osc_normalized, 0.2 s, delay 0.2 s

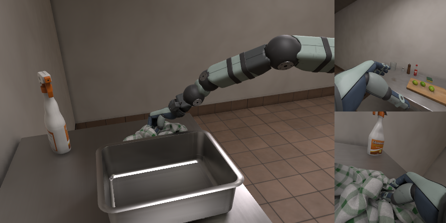R 368 -813 928, 51 -11 -85, -13 -99 6, 0, tips 13 31 105, 19 44 106, 4 43 106, -11 39 102. L 526 97 1211, 30 -84 -45, -94 -17 -30, 81, tips 13 10 103, 18 -89 104, 3 -89 105, -11 -90 102. Camera 1036 -329 1414, -76 -48 -43, -51 86 -4

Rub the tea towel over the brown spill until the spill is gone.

[-0.189, -0.017, -0.007, 0.000, 0.000, 0.000, 1.00, 0.000, 0.000, 0.000, 0.000, 0.000, 0.000, 0.000, 0.000, 0.000, 0.000, 0.000, 0.000, -0.005, 0.000, 0.002, 0.000, 0.000, 0.000, -1.00, 0.000, 0.000, 0.000, 0.000, 0.000, 0.000, 0.000, 0.000, 0.000, 0.000, 0.000, 0.000]
